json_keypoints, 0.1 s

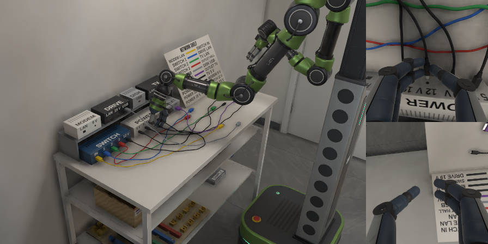R 497 -277 970, 44 0 -90, -1 100 0, 25, tips 0 -21 146, 12 20 146, -12 21 147. L 604 418 814, 8 -11 -99, 7 99 -10, 6, tips 0 12 144, 12 -12 145, -12 -10 146. Base. Camera -401 1611 1764, 50 -70 -51, -80 -60 3
{"right": {"points": [443.9, -276.6, 1077.8, 497.3, -299.1, 970.4, 497.1, -254.4, 970.2], "thumb": [0.0, -21.3, 145.6], "index": [11.5, 20.5, 146.5], "middle": [-11.5, 20.5, 146.7]}, "left": {"points": [593.6, 431.0, 932.6, 604.4, 431.2, 812.3, 602.6, 405.1, 815.0], "thumb": [0.0, 12.2, 144.3], "index": [11.5, -12.1, 145.4], "middle": [-11.5, -10.4, 146.2]}, "base": [0.0, 0.0, 0.000]}

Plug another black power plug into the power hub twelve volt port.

{"right": {"points": [444.2, -276.5, 1077.8, 497.6, -299.1, 970.3, 497.3, -254.2, 970.1], "thumb": [0.0, -21.0, 145.7], "middle": [-11.5, 20.3, 146.7]}, "left": {"points": [595.3, 431.5, 932.5, 605.5, 428.1, 812.6, 603.9, 408.3, 814.7], "thumb": [0.0, 1.2, 140.3], "index": [11.5, -2.5, 141.0], "middle": [-11.5, 0.2, 141.4]}, "base": [0.0, -0.1, 0.000]}
